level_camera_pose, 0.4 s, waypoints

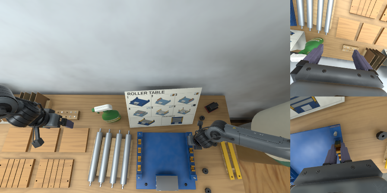R 277 890 56, -1 100 -1, 100 1 -1, 17. L -390 652 114, 0 100 0, -100 0 0, 94. Base. Head 0 69. Camera 964, 0 93 36, 100 0 0
R569723264499600499600501499017 L403663278500600500400500500094 B500500500 E500500

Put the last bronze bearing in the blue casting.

R569723263500600500600500499008 L402663278500600500400500500094
